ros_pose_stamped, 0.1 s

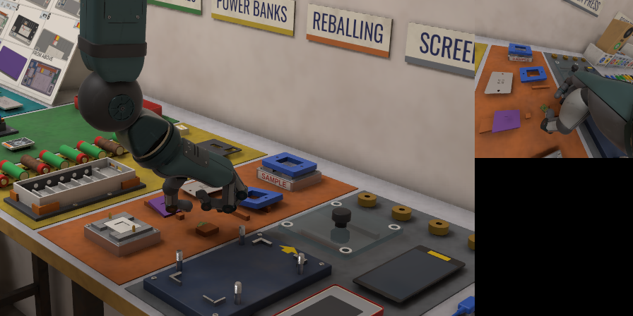R 465 272 24, -3 36 -93, 100 8 -1, 17, tips 17 24 107, 17 70 108, 6 44 74. Base. Camera 521 -715 480, -1 94 -35, 100 2 2
pose: {position: {x: 0.4652, y: 0.2724, z: 0.0239}, orientation: {x: -0.668, y: -0.721, z: -0.123, w: 0.137}}
gripper: {position: 0.0174}
thumb: {thumb_x: 0.0173, thumb_y: 0.0243, thumb_z: 0.1068}
index: {index_x: 0.0169, index_y: 0.0698, index_z: 0.1079}
middle: {middle_x: 0.0063, middle_y: 0.0437, middle_z: 0.0742}
base: {forward: 0.0000, left: 0.0000, turn_left: 0.000}

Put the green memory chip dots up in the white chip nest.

pose: {position: {x: 0.4641, y: 0.2802, z: 0.0080}, orientation: {x: -0.671, y: -0.713, z: -0.138, w: 0.147}}
gripper: {position: 0.0153}
thumb: {thumb_x: 0.0173, thumb_y: 0.0263, thumb_z: 0.1063}
index: {index_x: 0.0174, index_y: 0.0678, index_z: 0.1074}
middle: {middle_x: 0.0063, middle_y: 0.0437, middle_z: 0.0737}
base: {forward: 0.0002, left: 0.0000, turn_left: 0.000}
